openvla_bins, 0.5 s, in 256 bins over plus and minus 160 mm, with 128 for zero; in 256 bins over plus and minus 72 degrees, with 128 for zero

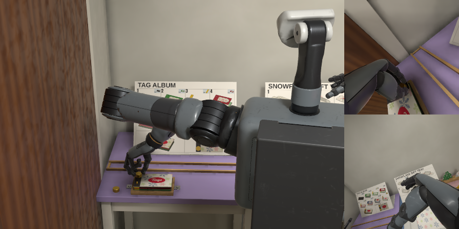R 503 -82 1533, -79 33 51, 39 -38 84, 96, tips 17 -13 122, 29 106 123, 6 107 125, -18 107 121. L -121 207 1789, 1 91 41, 100 2 -6, 13, tips 18 -33 123, 25 -59 125, 6 -65 125, -14 -43 56. Base. Camera 1787, -1 -91 -42

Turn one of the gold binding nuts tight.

128 128 128 128 128 128 255 128 128 128 128 128 128 128 128 128 128 128 128 128 128 127 128 146 137 1 128 128 128 128 128 128 128 128 128 128 128 128 128 128 128
